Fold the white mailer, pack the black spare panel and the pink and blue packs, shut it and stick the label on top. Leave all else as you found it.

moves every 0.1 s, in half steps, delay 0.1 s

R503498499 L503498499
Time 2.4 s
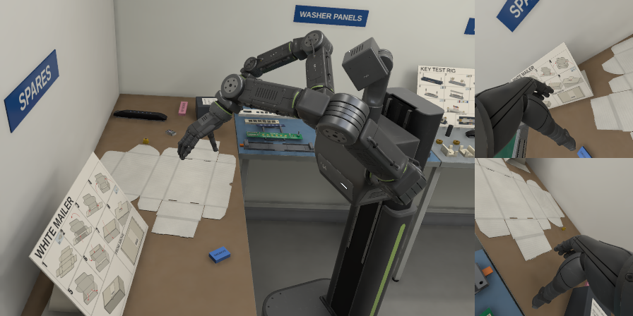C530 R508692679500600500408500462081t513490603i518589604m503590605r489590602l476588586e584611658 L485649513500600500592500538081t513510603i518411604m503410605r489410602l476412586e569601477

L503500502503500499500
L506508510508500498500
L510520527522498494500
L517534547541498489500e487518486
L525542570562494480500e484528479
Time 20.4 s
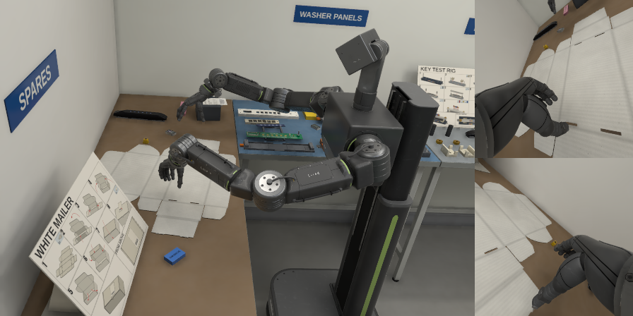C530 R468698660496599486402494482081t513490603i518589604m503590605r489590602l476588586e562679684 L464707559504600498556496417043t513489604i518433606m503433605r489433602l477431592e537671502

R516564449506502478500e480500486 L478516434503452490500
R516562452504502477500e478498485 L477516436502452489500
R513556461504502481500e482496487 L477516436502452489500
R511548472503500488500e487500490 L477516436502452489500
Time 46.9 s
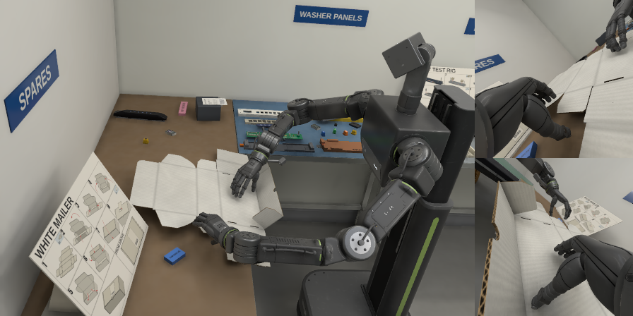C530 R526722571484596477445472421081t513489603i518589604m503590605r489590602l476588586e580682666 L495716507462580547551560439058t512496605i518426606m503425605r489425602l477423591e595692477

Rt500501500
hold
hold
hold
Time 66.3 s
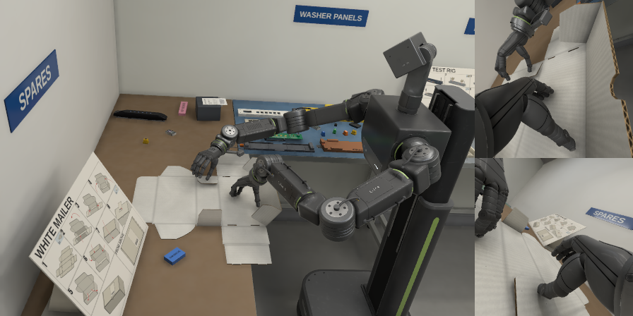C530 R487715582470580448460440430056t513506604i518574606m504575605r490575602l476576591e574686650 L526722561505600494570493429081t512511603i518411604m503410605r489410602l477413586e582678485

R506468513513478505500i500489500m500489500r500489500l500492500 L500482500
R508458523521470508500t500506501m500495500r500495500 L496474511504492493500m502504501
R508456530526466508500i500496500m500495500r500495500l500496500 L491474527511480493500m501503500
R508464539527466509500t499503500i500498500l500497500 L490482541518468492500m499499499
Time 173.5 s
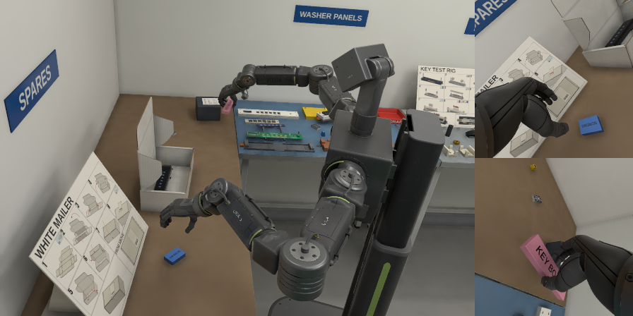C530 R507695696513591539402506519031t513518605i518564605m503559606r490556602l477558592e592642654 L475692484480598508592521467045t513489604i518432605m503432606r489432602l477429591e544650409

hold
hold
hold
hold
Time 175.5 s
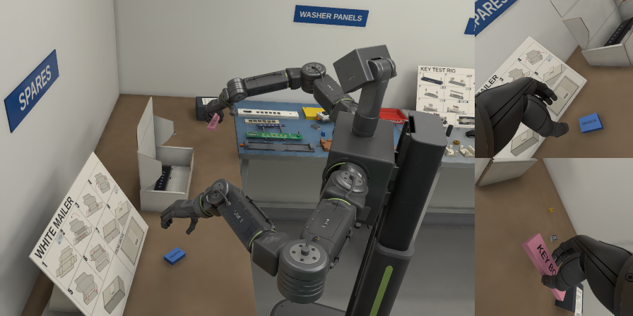C530 R491696655511591540401506512028t513521605i517562605m503560606r490556602l477558592e583638648 L476692483480598507592521466045t513489604i518432605m503432606r489432602l477429591e544650406

R449500369500492500500e423484458
R449500369499492502500e421488452
R450500367499492502500e420490447
R450500367e419492440
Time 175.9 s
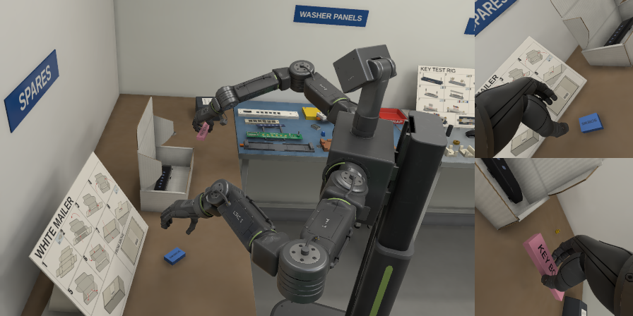C530 R481696634509591541400506508026t514521604i518561605m503558606r490554602l477557592e571636641 L476692483481598507592521466045t513489604i518432605m503432606r489432602l477429591e544650406

R449500369498494499500e419494433
R449502369498494499500t498507499i500500501m500492498e420498426
R449502369500492500500
R451502368500492500500m500492497
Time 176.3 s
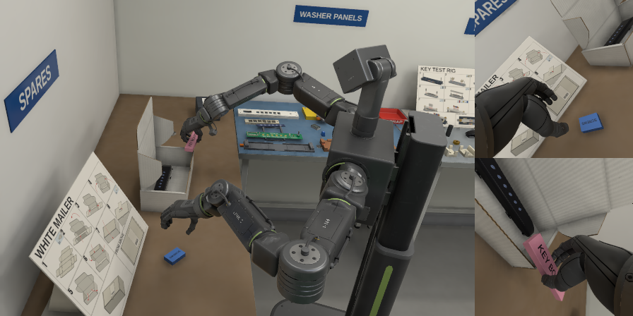C530 R473697615508591541400507505026t514521604i517561605m503558606r490554602l477557592e557634631 L476692483481598507592521466045t513489604i518432605m503432606r489432602l477429591e544650406

R451500368499492502500t498506499m500493498
R453500376499492502500t498505499i500501500e436508408
R468500412m501494498e455506430
R483500453t499506499
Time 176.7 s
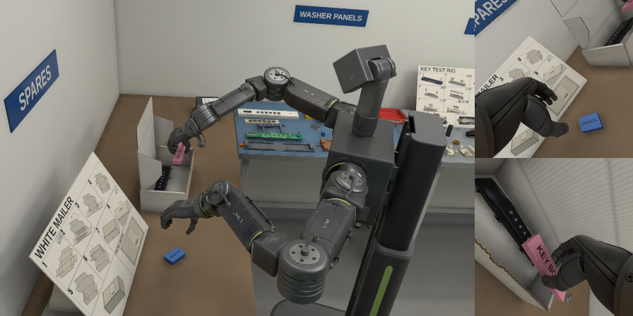C530 R463697590506591541400507500027t513520605i517561606m503558606r490554602l477557592e545636617 L476692483481598507592521466045t513489604i518432605m503432606r489432602l477429591e544650406

Rt499505499
hold
hold
hold
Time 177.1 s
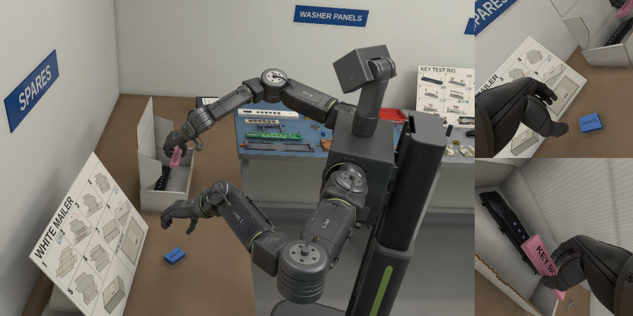C530 R462697587506591541400506499028t513520605i517562606m503558606r490554602l477557592e542636612 L476692483481598507592521466045t513489604i518432605m503432606r489432602l477429591e544650406

hold
hold
R502498504
R501498505
hold
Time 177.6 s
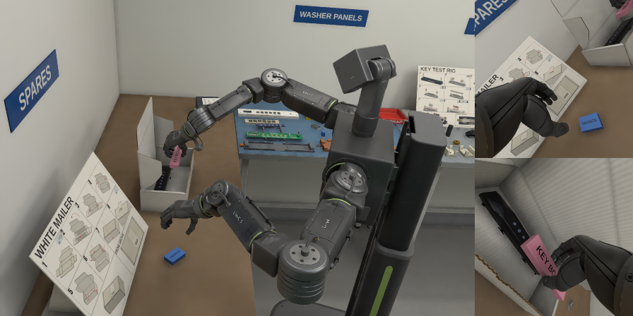C530 R462697587505591541400506499028t513519605i518562606m504558606r490554602l477557592e542636612 L476692483481598507592521466045t513489604i518432605m503432606r489432602l477429591e544650406

hold
R503498502
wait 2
R504534500501504491500
R506570501500508484500
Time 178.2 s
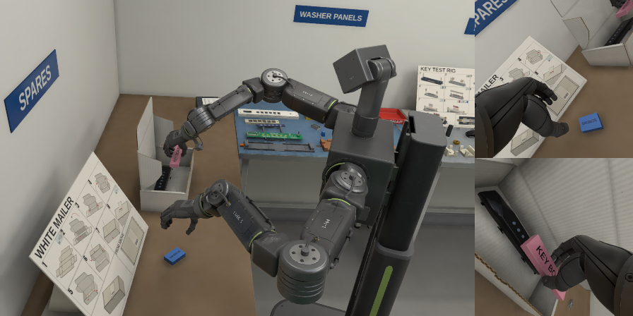C530 R461697587505591541400506499028t513519605i518562606m504558606r490554602l477557592e542636612 L476692483481598507592521466045t513489604i518432605m503432606r489432602l477429591e544650406

R509596501502508480500
R509598501502506485500
R507584500501504491500
R504570500e489536480
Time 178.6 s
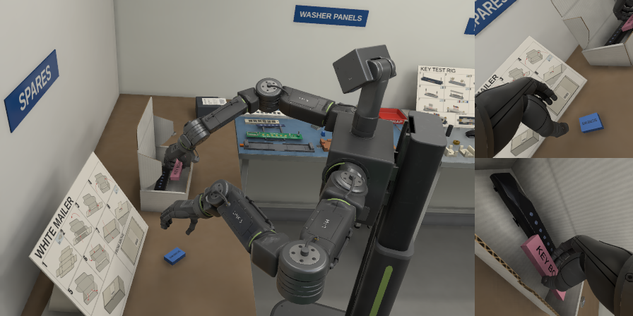C530 R463712587516590541401516503028t513519605i518562606m504558606r490554602l477557592e539643609 L476692483481598507592521466045t513489604i518432605m503432606r489432602l477429591e544650406

R497550501e490528481
R493536500
R493518500
hold
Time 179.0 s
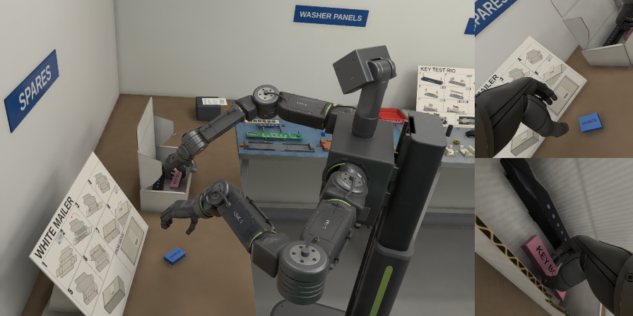C530 R462721587518590541402517504027t513519605i517561605m504558606r490554602l477557592e538649606 L476692483481598507592521466045t513489604i518432605m503432606r489432602l477429591e544650406

Rt500507499
Rt500508498m500493497
Rt500510498i501501500
Rt500511498
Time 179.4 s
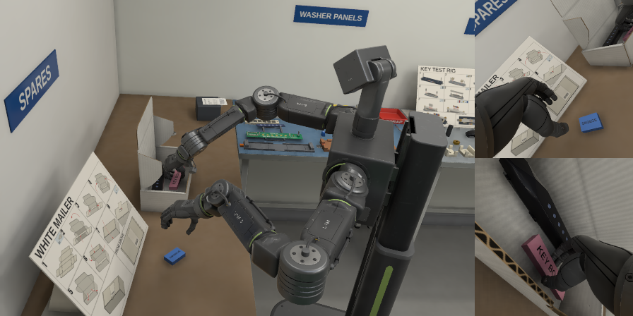C530 R461721587517590541402517504027t513520605i517560605m503557606r490554602l477557592e537650605 L476692483480598508592521466045t513489604i518432605m503432606r489432602l477429591e544650406

Rt500505499i500501500m500496499
Rt500499500i500500501m500500501
Rt500498500i500501500m500501500r500501500l500501500
Rt500498500i500502500m500502500r500502500l500502500
